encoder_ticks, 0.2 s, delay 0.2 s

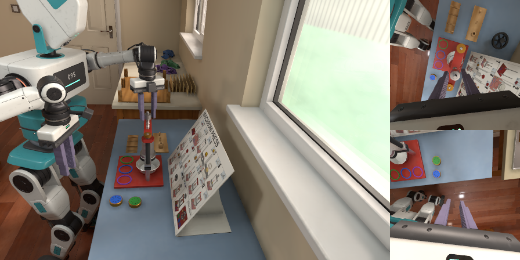R joints 105 79 -85 123 -76 106 41, 340 -350 268, 0 0 -100, 8 -100 0, 29. L joints 103 10 -81 78 -80 103 -157, 472 9 303, 1 -1 -100, 72 69 0, 40. Torso joints 374. Base. Camera 798 -891 786, -11 86 -49, 98 18 9
3247,2948,1086,3442,1182,3249,2511,29,3218,2164,1121,2932,1139,3216,266,40,374,0,0,2048

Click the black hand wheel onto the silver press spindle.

3247,2948,1086,3442,1182,3249,2511,29,3238,2156,1133,2910,1151,3237,259,40,374,0,0,2048
